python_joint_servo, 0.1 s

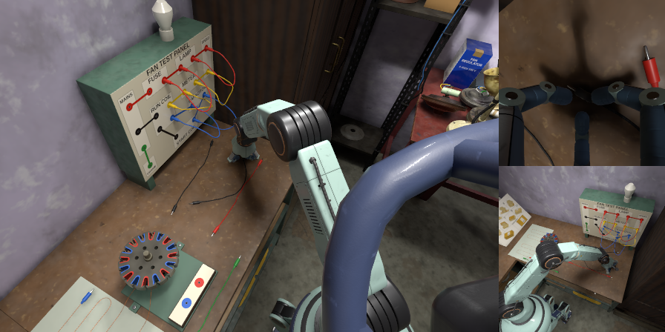R joints 39 43 87 -1 24 -164, 475 -427 17, 21 -28 -94, -57 74 -35, 26, tips 0 -21 133, 18 10 133, -19 11 133. Torso joints 265. Base. Camera 140 236 852, 26 -58 -77, -88 -46 5
arm.servo_j([0.673, 0.745, 1.517, -0.009, 0.423, -2.871])
arm.gripper.move(0.026)
arm.move_thumb(0.000, -0.021, 0.133)
arm.move_index(0.018, 0.010, 0.133)
arm.move_middle(-0.019, 0.011, 0.133)
torso.move(0.265)
base.move(0.000, 0.000, 0.000)

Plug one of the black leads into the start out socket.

arm.servo_j([0.672, 0.766, 1.516, -0.013, 0.395, -2.874])
arm.gripper.move(0.027)
